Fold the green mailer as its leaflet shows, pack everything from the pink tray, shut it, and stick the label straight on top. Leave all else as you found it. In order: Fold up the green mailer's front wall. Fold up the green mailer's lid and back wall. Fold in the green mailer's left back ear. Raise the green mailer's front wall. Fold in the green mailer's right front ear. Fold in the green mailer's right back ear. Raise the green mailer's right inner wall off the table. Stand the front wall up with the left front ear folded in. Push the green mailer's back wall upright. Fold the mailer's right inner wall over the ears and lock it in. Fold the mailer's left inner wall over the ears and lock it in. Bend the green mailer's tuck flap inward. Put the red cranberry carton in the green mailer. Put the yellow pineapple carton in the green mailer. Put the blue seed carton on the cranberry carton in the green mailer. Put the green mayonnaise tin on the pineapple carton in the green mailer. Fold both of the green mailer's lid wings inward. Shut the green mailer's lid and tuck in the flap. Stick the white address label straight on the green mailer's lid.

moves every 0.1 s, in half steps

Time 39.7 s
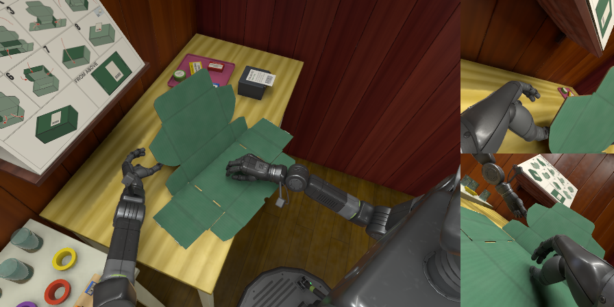C553 R511705379436573521430432523011t516536624i523562625m506562625r490540566l479539560e628699332 L445683380552529581585494448065t515493624i524413626m507413625r490460566l479461560e458641258

Rt497477503 L446504426e485464459
Rt497477502 L464502449e490476473
Rt497477502 L488502479e497490488
Rt497476502 L502498500e500498498
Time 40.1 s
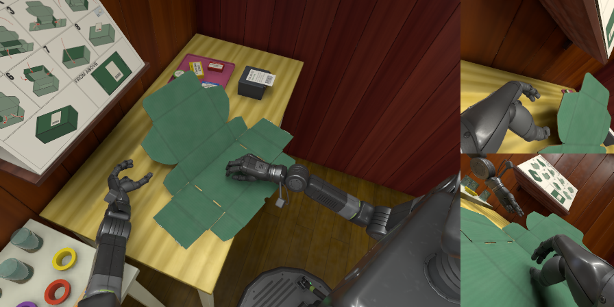C553 R511705379435573522430432523013t515533624i523562625m506562625r490540566l479539560e628699332 L437684369552528581585494448065t515493624i524413626m507413625r490460566l479461560e456636252

L504498502500498500500
hold
Rt497476502
hold
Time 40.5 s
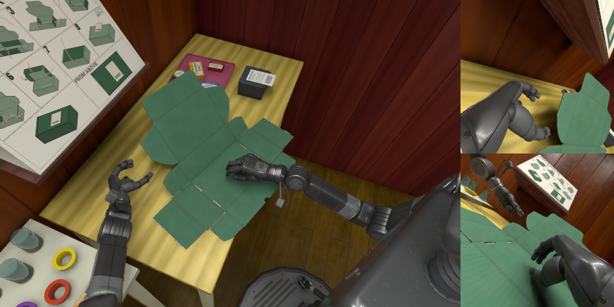C553 R511705379435573522431432523014t515533624i523562625m506562625r490540566l479539560e628699332 L437684369551528581585494448065t515493624i524413626m507413625r490460566l479461560e456637252

L504504498495498508500
Rt497476503 L508512495491494517500
L511518491488492521500
L513516491490494521500
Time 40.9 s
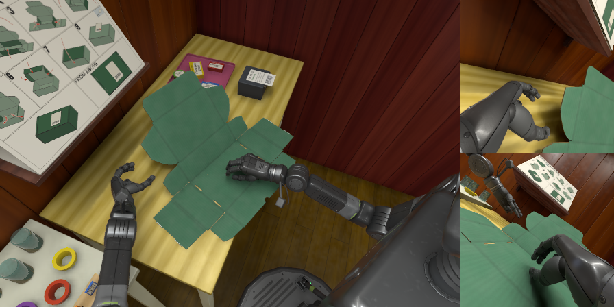C553 R511705379435573522431432523014t515533625i523562625m506562625r490540566l479539560e628699332 L438687368544538581588501452065t515493624i524413626m507413625r490460566l479461560e457643247

Rt497476502 L511512493490494519500
Rt497475502 L509512493491494517500
L505512492493492517500
L507514491490490523500
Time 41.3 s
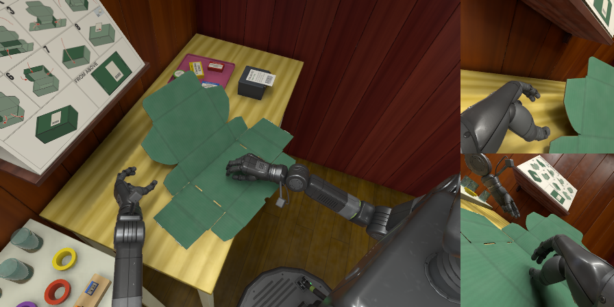C553 R511704379435573522431432523014t515532625i523562625m506562625r490540566l479539560e628699332 L439690366535549580589509456065t515493624i524413626m507413625r490460566l479461560e463658242

Rt497475501 L513522489486488529500
Rt497476501 L513526489483488533500
L514528497485488533500
L515530519490490525500
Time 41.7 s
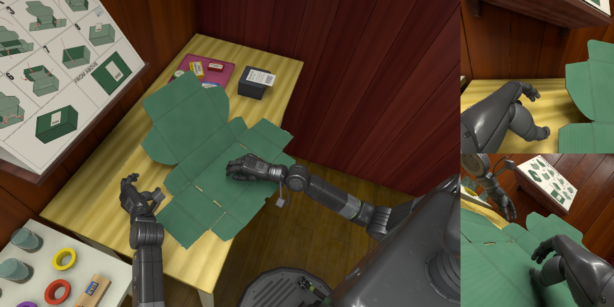C553 R511705379435573522431432523014t515532624i523562625m506562625r490540566l479539560e628699332 L441697364516563576589525461065t515493624i524413626m507413625r490460566l479461560e472671241

L517530539493492515500
L528506528497490510500
Rt497477502 L542478503501484508500
L549462484503478508500
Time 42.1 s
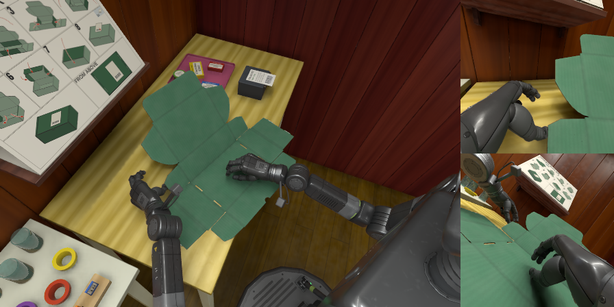C553 R511704379435573522431432523015t515532624i523562625m506562625r490540566l479539560e628699332 L447697367504565576590531469064t513492624i524413626m507413625r490460566l479461560e480680246

L555462484503474510500
L559466491503474510500t503502500
Rt499478502 L564470499503474510500t503503500
Rt499479502 L566478505501472512500t503503500
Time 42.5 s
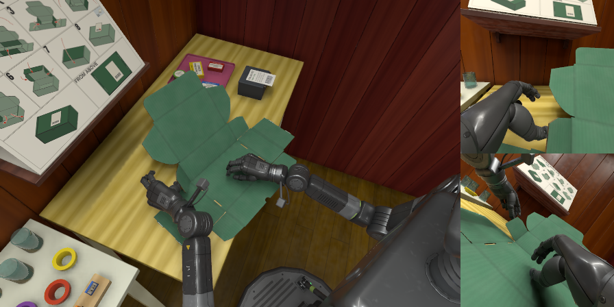C553 R511704379435573522430432523015t514531624i523562625m506562625r490540566l479539560e628699332 L456690365487563576592537485064t514492624i524413626m507413625r490460566l479461560e493689248

Rt500479502 L567486513501470512500e574534548
L568492523501470512500e556518557
L566496531501468512500t501502500e533502565
L557504543499468514500e522490578
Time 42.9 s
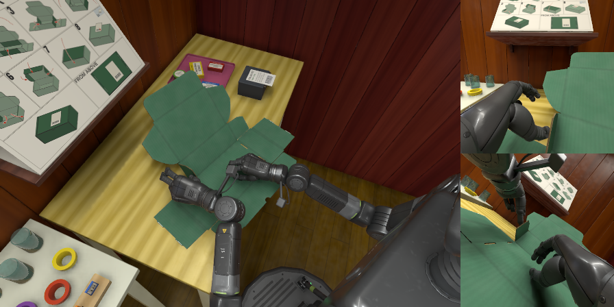C553 R511704379435573522431432523015t515532624i523562625m506562625r490540566l479539560e628699332 L470688369463560570589546508065t516493624i524413626m507413625r490460566l479461560e505694259

Rt500479502 L548510550499468514500e527484588
Rt500480502 L532516557499478510500t500502500
L518522558498488506500
L504530550498496502500
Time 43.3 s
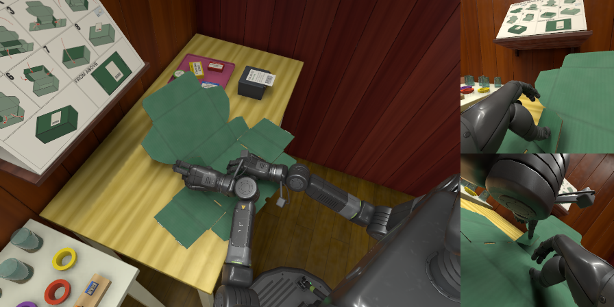C553 R512705379435573522431432523014t515532624i523562625m506562625r490540566l479539560e628699332 L475692380449558563583552519066t516494624i524413626m507413625r490460566l479461560e511690275

L497530542
L494522526
Lt500501500
Rt499481502
